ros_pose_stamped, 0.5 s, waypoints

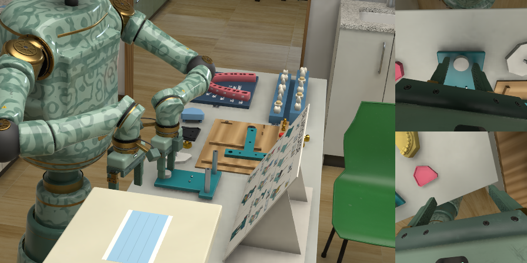R 381 -279 121, 0 0 -100, 0 -100 0, 110. L 357 1 35, 0 0 -100, 3 100 0, 47. Base. Camera 1062 -1510 974, -34 83 -44, 92 40 4
right_pose: {position: {x: 0.3814, y: -0.2786, z: 0.1208}, orientation: {x: -1.000, y: 0.000, z: 0.000, w: 0.000}}
right_gripper: {position: 0.1100}
left_pose: {position: {x: 0.3570, y: 0.0014, z: 0.0352}, orientation: {x: 0.016, y: 1.000, z: 0.002, w: 0.001}}
left_gripper: {position: 0.0473}
base: {forward: 0.0000, left: 0.0000, turn_left: 0.000}

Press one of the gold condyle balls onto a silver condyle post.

right_pose: {position: {x: 0.3812, y: -0.2786, z: 0.1206}, orientation: {x: -1.000, y: 0.000, z: 0.000, w: 0.000}}
left_pose: {position: {x: 0.3949, y: 0.0858, z: 0.0839}, orientation: {x: -0.087, y: 0.996, z: -0.001, w: 0.000}}
left_gripper: {position: 0.0303}
